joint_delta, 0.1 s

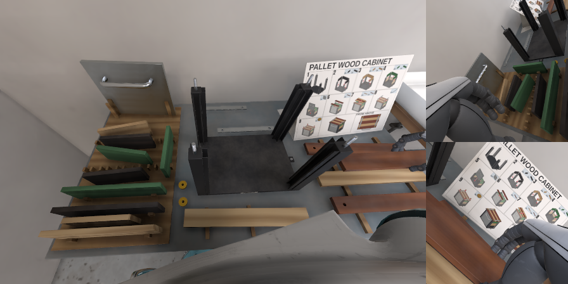R joints 143 143 -105 106 76 -76 -25, 226 -637 140, 0 0 -100, 98 -22 0, 47, tips 16 15 124, 24 77 125, 7 77 125. L joints 56 100 -28 103 125 -77 -41, 402 437 341, 1 0 -100, -64 77 0, 37, tips 15 -21 124, 24 -73 126, 6 -73 125. Torso joints 240. Base. Head -16 56. Camera 165 -20 554, 54 -15 -82, -27 -96 0

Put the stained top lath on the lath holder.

R445506420464521631470485t501516498i499492499m500492498 L500501500500501500500501t500500500i500500500m500500500 E501500
